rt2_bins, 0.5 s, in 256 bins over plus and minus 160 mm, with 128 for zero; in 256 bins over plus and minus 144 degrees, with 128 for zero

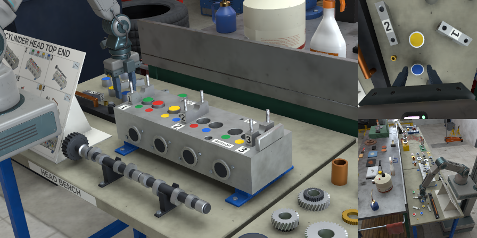R 546 93 31, 0 0 -100, 100 0 0, 50. Base. Camera -470 -1262 712, 61 67 -43, 71 -70 -9

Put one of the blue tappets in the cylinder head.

0 128 128 128 128 128 128 194 128 128 128
